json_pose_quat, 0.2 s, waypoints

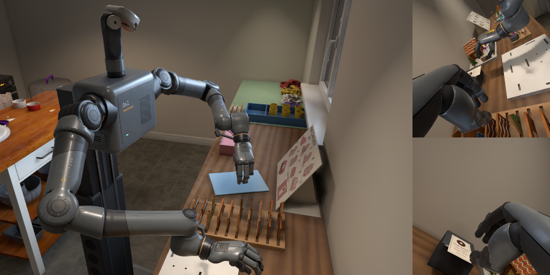R 648 -224 151, 68 13 -73, 73 3 68, 24, tips 17 27 123, 25 67 124, 6 67 125, -14 68 121. L 510 84 242, 6 -11 -99, -51 85 -13, 16, tips 16 -31 124, 25 -63 124, 6 -63 125, -13 -40 67. Base. Camera 757 -883 891, -34 83 -44, 92 38 2
{"right": {"position": [0.648, -0.224, 0.151], "rotation": [0.222, 0.629, 0.684, 0.297], "gripper": 0.024, "thumb": [0.017, 0.027, 0.123], "index": [0.025, 0.067, 0.124], "middle": [0.006, 0.067, 0.125], "ring": [-0.014, 0.068, 0.121]}, "left": {"position": [0.510, 0.084, 0.242], "rotation": [0.015, -0.268, 0.961, -0.064], "gripper": 0.016, "thumb": [0.016, -0.031, 0.124], "index": [0.025, -0.063, 0.124], "middle": [0.006, -0.063, 0.125], "ring": [-0.013, -0.040, 0.067]}, "base": [0.000, 0.000, 0.000]}

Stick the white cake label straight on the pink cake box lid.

{"right": {"position": [0.648, -0.228, 0.147], "rotation": [0.224, 0.639, 0.679, 0.284], "gripper": 0.025, "thumb": [0.017, 0.026, 0.123], "index": [0.025, 0.068, 0.124], "middle": [0.006, 0.068, 0.125], "ring": [-0.015, 0.068, 0.121]}, "left": {"index": [0.025, -0.063, 0.125]}}
